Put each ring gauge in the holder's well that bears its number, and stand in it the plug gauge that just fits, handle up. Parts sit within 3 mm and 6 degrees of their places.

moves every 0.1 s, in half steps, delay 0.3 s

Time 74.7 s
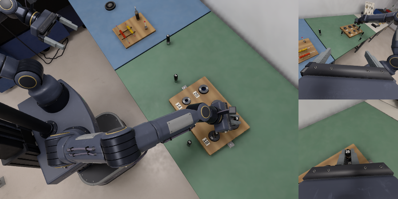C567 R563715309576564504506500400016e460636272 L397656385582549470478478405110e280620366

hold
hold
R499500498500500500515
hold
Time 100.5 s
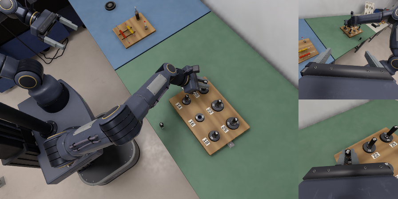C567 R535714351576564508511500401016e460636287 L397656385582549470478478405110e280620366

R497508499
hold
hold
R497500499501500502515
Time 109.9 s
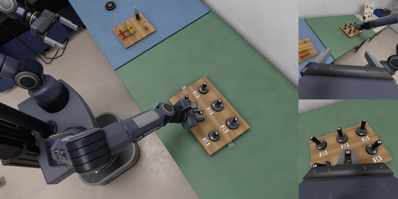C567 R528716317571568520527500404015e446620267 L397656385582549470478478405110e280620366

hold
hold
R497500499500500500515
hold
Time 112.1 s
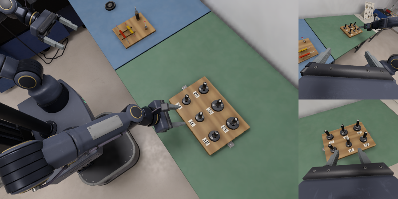C567 R502694310571568520528500404060e415605257 L397656385582549470478478405110e280620366

hold
hold
hold
hold
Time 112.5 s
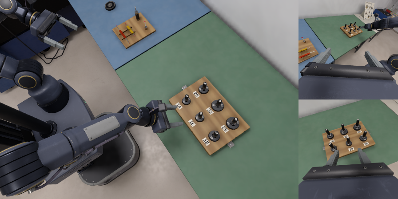C567 R501694310570568520528500404060e415605257 L397656385582549470478478405110e280620366

hold
hold
hold
hold
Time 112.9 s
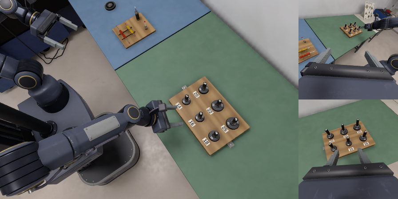C567 R501694310570568520528500404060e415605257 L397656385582549470478478405110e280620366

hold
hold
hold
hold
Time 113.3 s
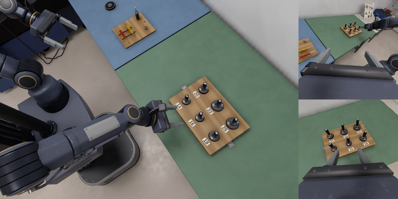C567 R501694310570568520528500404060e415605257 L397656385582549470478478405110e280620366

done
